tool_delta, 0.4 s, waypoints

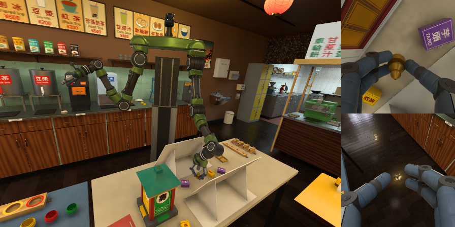R -708 151 987, -82 56 -10, -12 0 99, 20, tips 0 -19 146, 12 18 146, -12 18 146. L 219 646 738, 0 100 1, -91 0 42, 17, tips 0 17 145, 12 -16 146, -12 -17 147. Base. Camera 722, 2 31 95, 100 -7 0

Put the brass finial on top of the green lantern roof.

R500500500500500500499t500500500i500500500m500500500 L557496398500501446485t500488496i500509497m500511496 B500500500
